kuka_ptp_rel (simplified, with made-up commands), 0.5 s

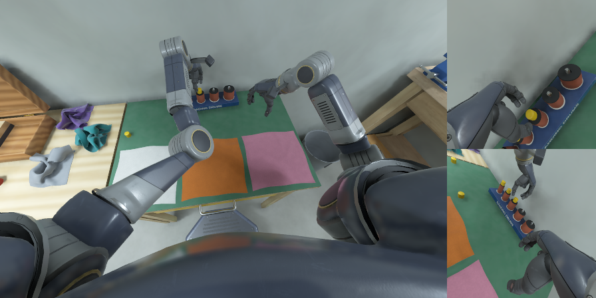R joints 55 58 -61 104 60 -84 2, 506 -210 962, 0 1 -100, 87 49 0, 70, tips 15 4 125, 24 89 125, 6 89 125, -10 40 66, -22 39 59. L joints -33 70 47 49 -34 -69 -18, 701 23 940, 1 0 -100, -96 27 -1, 41, tips 15 -19 124, 24 -75 126, 6 -74 125, -10 -41 66, -21 -39 60. Torso joints 552. Base. Head -8 61. Camera 100 -11 1395, 48 -7 -87, -14 -99 0

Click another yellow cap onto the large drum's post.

R: PTP_REL {A1 -0.06, A2 0.08, A3 0.06, A4 -0.04, A5 0.05, A6 -0.04, A7 0.03}
R: GRIP(70.2)
L: PTP_REL {A1 -0.99, A2 -3.08, A3 2.82, A4 15.29, A5 -0.22, A6 -7.92, A7 -4.93}
L: GRIP(41.0)
